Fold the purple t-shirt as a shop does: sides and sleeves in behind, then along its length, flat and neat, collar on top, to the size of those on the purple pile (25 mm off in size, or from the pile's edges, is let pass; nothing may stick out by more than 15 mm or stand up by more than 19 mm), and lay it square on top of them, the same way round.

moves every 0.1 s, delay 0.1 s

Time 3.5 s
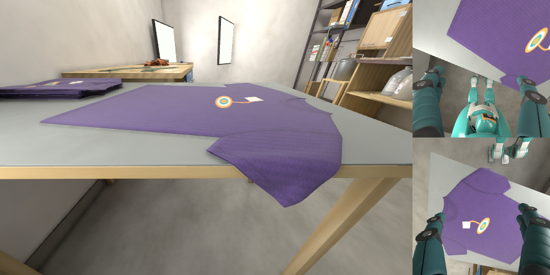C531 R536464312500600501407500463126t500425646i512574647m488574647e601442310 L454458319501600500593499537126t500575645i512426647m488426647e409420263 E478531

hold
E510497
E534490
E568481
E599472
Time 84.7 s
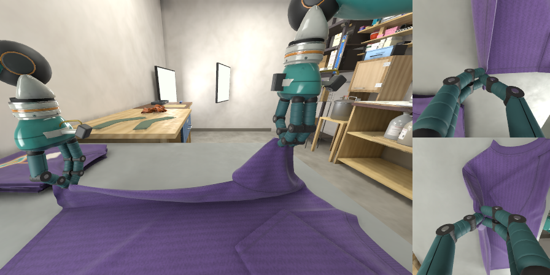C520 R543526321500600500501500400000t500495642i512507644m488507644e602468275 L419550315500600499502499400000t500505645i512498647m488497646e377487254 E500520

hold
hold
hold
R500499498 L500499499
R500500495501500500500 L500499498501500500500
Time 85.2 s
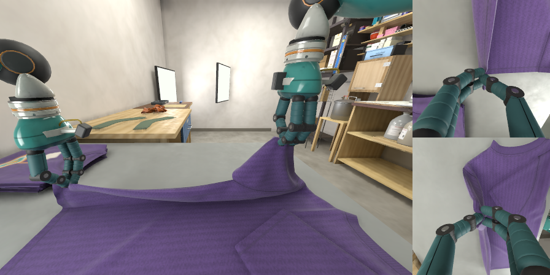C520 R543526321500600500501500400000t500495642i512507644m488507644e602468275 L419549315500600500502500400000t500505645i512498647m488497646e377487254 E500520

R500502491 L500500497503500500500
R500503487502500500500 L500500495504501500500
R500505482503500500500 L499501493505501500500
R500507479503499500500 L500501491505500500500
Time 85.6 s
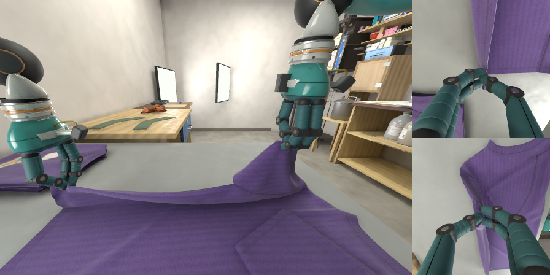C520 R543527316500600503501503400000t500495642i512507644m488507644e604468273 L419549314500600504501504400000t500505645i512498647m488497646e375487252 E500520

R501509477502500500500 L500502490506499500500
R500509477502500500500 L500502491506500500500
R500510477503500500500 L500503491506500500500
R500511478503500500500 L500503492506500500500
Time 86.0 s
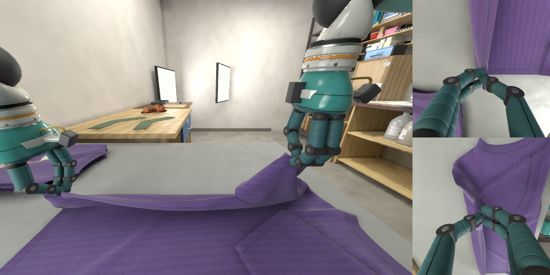C520 R543531307500600507502507400000t500495642i512507644m488507644e609469270 L419551310500599512501512401000t500506645i512498647m488497646e371486247 E500520

R501512479503500500500 L500504492506500500500
R501513480503500500500 L500504492506500500500
R500514480503500500500 L500504492506500500500
R500515481503500500500 L500504492506500500500
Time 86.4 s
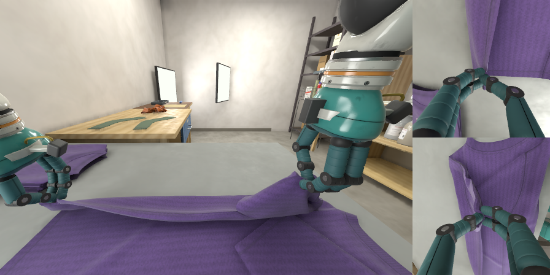C520 R543537298500599512501512401000t500495642i512507644m488507644e613471267 L419552307500598521501521402000t500506645i512498647m488497646e368485242 E500520

R500516481503500500500 L500505493506500500500
R500517482503500500500 L500505493505500500500
R500517482 L500506493505500500500
R500518483502500500500 L500506493506500500500
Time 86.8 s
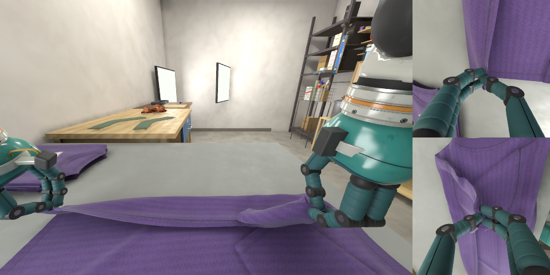C520 R543544290500599516501516401000t500495642i512507644m488507644e615475265 L419555303499596529501529404000t500506645i512498647m488497646e366485237 E500520

R500518484503500500500 L500507493506500500500
R500518483 L500507494505500500500
R500518484502500500500 L500508494505500500500
R500517486 L500508494505500500500
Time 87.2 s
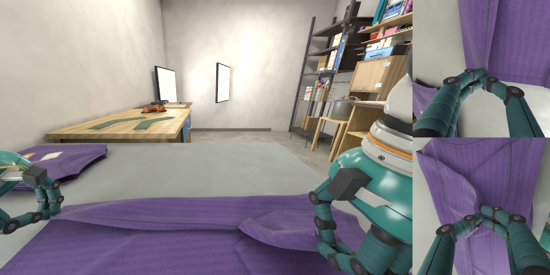C520 R543553282500598520501520402000t500495642i512507644m488507644e616481263 L419558301499593538501538407000t500505645i512498647m488497646e364486232 E500520

R500515488501500500500 L500507495504500500500
R500512491 L500505497503500500500
R500509494 L500503498502501500500
R500505496 L500502499
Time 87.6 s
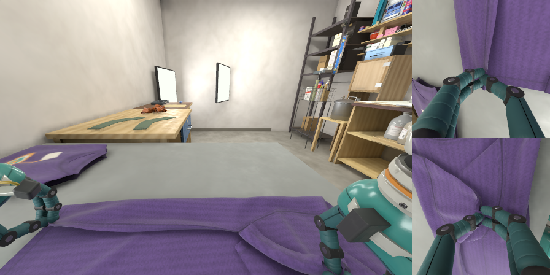C520 R543558278500598521501521402000t500495642i512507644m488507644e616486262 L419560299499591542501542409000t500505645i512498647m488497646e364487230 E500520

R500502498 L500501499501500500500
R500501499501499500500
L500500500
R500500500500500500500
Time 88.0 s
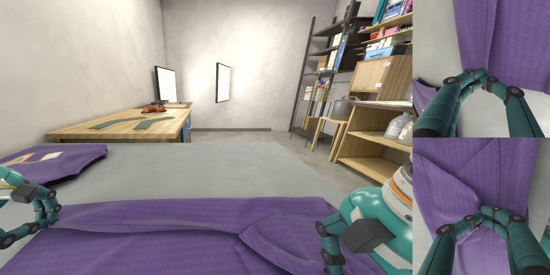C520 R543559278500598522502522402000t500495642i512507644m488507644e616486262 L419561299499590543501543410000t500505645i512498647m488497646e364487230 E500520

hold
hold
hold
R500501500498500500500 L500501501496500500500
R500503499496500500500 L500502501492500500500
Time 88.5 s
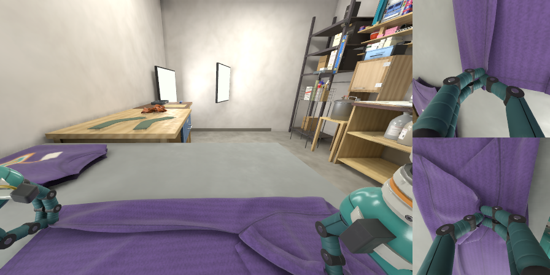C520 R543559278500598521502521402000t500495642i512507644m488507644e616486262 L419561299499590543501543410000t500505645i512498647m488497646e364487230 E500520

R500504499495500500500e499496503 L500503502489500500500
R500505500493500500500 L499504502485500500500
R501505500491500500500 L500504503482500500500
R500505500491500500500 L500503503481500500500
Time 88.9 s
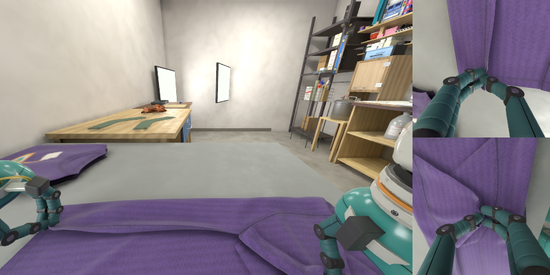C520 R543561277500599512502512401000t500495642i512507644m488507644e615485263 L419562299500597524501524403000t500505645i512498647m488497646e367488237 E500520

R500504501492500500500 L500503502483500500500
R500503501493500500500i500480490m500480490 L500502501485500500500t500470479i500526484m500523486
R500501499494500500500t500515491i500486494m500486494 L500501498490500500500t500479486i500518489m500516491
R500501497495500500500t500500499i500499499m500499499 L500500495494500500500t500492496i500505496m500504497
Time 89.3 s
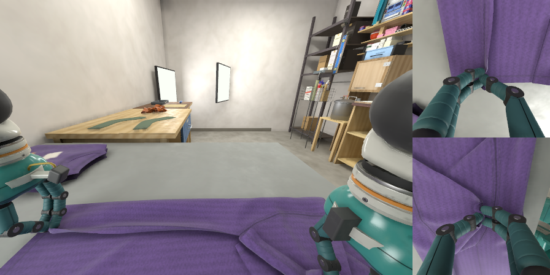C520 R543562277500600502502502400000t500495642i512507644m488507644e614485264 L419563300500600503501503400000t500505644i512498647m488497646e370490244 E500520

R500500496495500500500t500487503i500510502m500510502 L500500494496500500500t500511501i500487500m500487501
R500500496495500500500t500488504m500509502 L500500496496500500500t500505501i500493500m500494501
R500499497496500500500t500482504i500515502m500515502 L500500497496500500500t500515502i500485500m500486501
R500499498496500500500t500492502i500507501m500507501 L500500498496500500500t500506501i500494500m500495500
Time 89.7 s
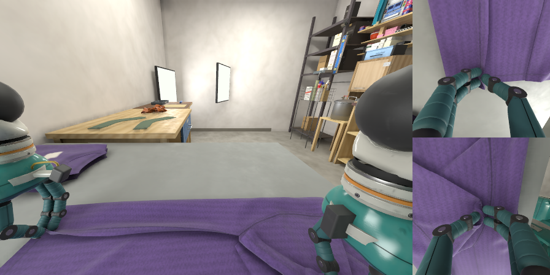C520 R543562276500600494502494400010t500487644i512513646m488513645e614485265 L419563297500600495501495400003t500510645i512491646m488490646e371490245 E500520

R500499498495500500500t500492500i500508500m500508500 L500499497496500500500t500511500i500489500m500489500
R500500497495500500500t500497499i500503500m500503500 L500499497496500500500t500503500i500497500m500497500
R500499498495500500500t500495499i500505500m500505500 L500500498496500500500t500509500i500491500m500491500
R500499498495500500500t500497500 L500500499496500500500i500493500
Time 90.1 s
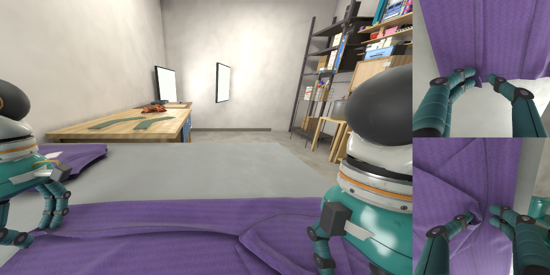C520 R543562274500599487502487401029t500476646i512522646m488522646e613485265 L419563296500599489501489401023t500521646i512481647m488481647e372491246 E500520

R500499500496500500500m500503500 L500499499496500500500m500494500
R500500501496500500500 L500499500497500500500
R500500499 L500500499498500500500
R500500498 L500500498
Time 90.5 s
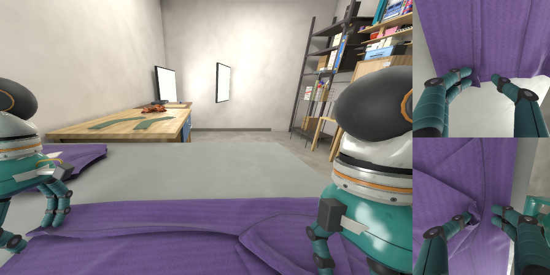C520 R543562274500598480502480402036t500473645i512526647m488526646e612485266 L420563296500599483501483401035t500527646i512474647m488474647e373491248 E500520

R501500495 L500500495
R501500493 L500500492
R500500490 L500500490
R500500489 L500500489
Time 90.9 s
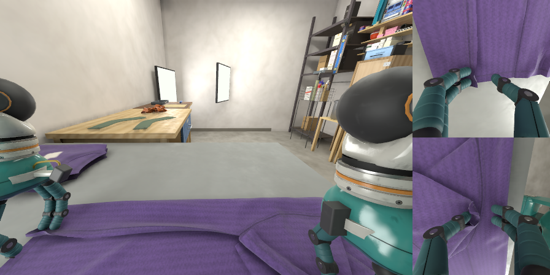C520 R543562272500598480502480402036t500473645i512526647m488526646e613485265 L420563293500599483501483401036t500527646i512474647m488474647e372491246 E500520

R500500490 L500500488
R500500489 L500500488
R500500489 L500500488
R500500489 L500500489
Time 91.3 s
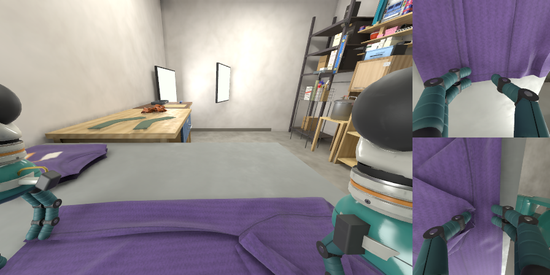C520 R543562268500598480502480402036t500473645i512526647m488526646e614486264 L420563289500599483501483401036t500527646i512474647m488474647e371490244 E500520

R500500490 L500500489
R500500490 L500500489
R501500491 L500500489
R501500491 L500500491
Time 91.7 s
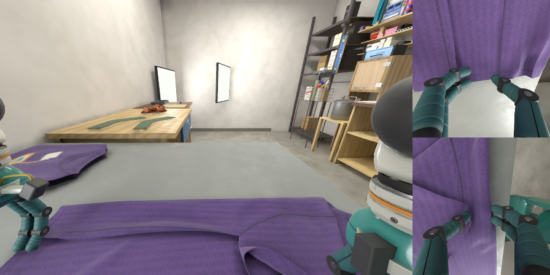C520 R543562263500598480502480402036t500473645i512526647m488526646e615486263 L420563284500599483501483401036t500527646i512474647m488474647e369489241 E500520

R500500494 L500500494
R500500497 L501500496
R500496500 L500497499
R502492503501500500500 L500494500501500500500
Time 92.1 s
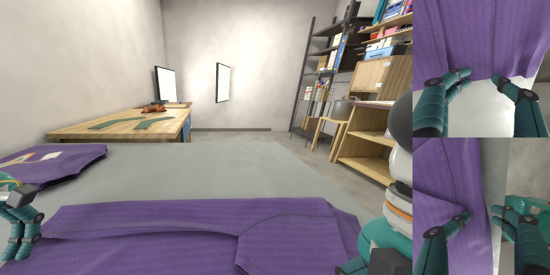C520 R544562260500598480502480402036t500473645i512526647m488526646e615486263 L420563281500599483501483401036t500527646i512474647m488474647e368488240 E500520

R503484507502500500500 L500488502502500500500
R505476510503500500500 L500483502502500500500
R506469513504500500500 L500478503503500500500
R506465513504500500500 L500476503504500500500
